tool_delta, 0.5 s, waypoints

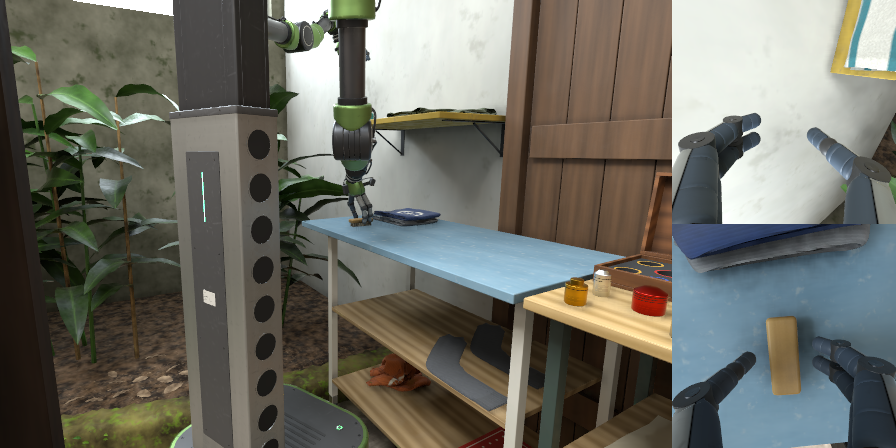R 92 239 1479, 22 97 11, 46 0 -89, 62, tips 0 -40 146, 12 39 147, -12 39 147. L 122 -388 1945, 72 53 45, -45 85 -28, 50, tips 0 34 145, 12 -33 147, -12 -33 146. Base. Camera 1073, 0 18 98, 100 0 0

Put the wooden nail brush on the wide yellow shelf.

R500500501501500500490t500505500i500495500m500495500 L500500500500500500499t500500500i500500500m500500500 B500500500
